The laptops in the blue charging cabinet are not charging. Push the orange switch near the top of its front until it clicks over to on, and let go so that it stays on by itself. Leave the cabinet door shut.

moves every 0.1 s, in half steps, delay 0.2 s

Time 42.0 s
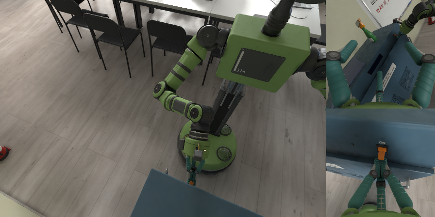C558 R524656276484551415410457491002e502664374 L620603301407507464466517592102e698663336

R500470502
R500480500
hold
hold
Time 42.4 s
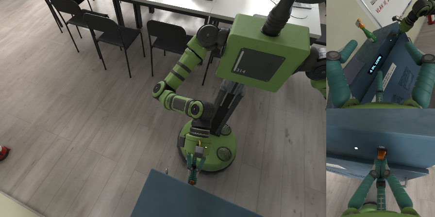C558 R524651277484550415410457492002e501662373 L620603301407507464466517592102e698663336

hold
hold
R502500502
R508502515
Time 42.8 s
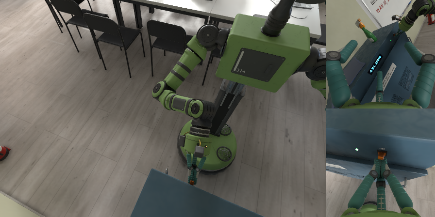C558 R524651277484550415410457492002e501662373 L620603301407507464466517592102e698663336

R514502532
R525494558
R532480577500500500540
R538462592500500500540e483488510
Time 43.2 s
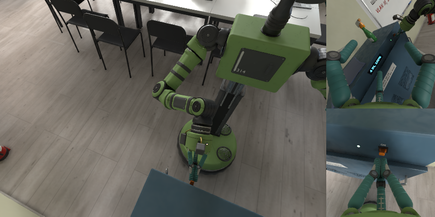C558 R526651281484550415410457492002e501663375 L620603301407507464466517592102e698663336

R540450594502500500540e466458501
R537442588502500500540e457434490
R532442575502500500540e456420484
R523452556502500500540e464426483
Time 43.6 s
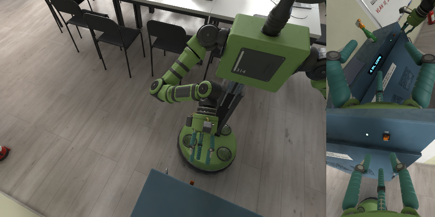C558 R532645295484550415410457492049e498661376 L620603301407507464466517592102e698663336

R515464538500500500524e471434488
R509478521
hold
hold
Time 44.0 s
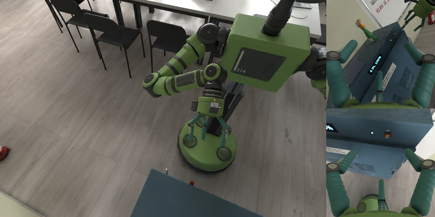C558 R535637304483550415410456492102e492649374 L620603301407507464466517592102e698663336

hold
hold
hold
hold
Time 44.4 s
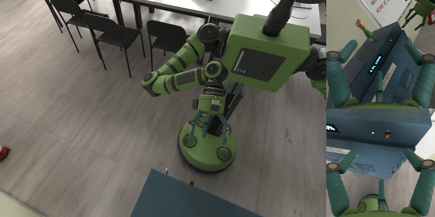C558 R536636305484550415410457492102e491647373 L620603301407507464466517592102e698663336

hold
hold
hold
hold
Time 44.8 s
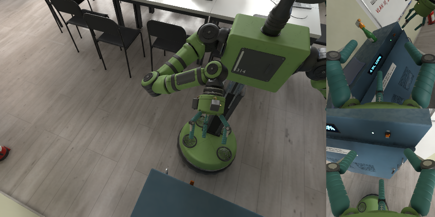C558 R536636305484550415410457492102e491647373 L620603301407507464466517592102e698663336

hold
hold
hold
hold
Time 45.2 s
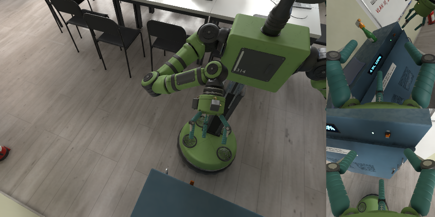C558 R536636305484550415410457492102e491647373 L620603301407507464466517592102e698663336

done
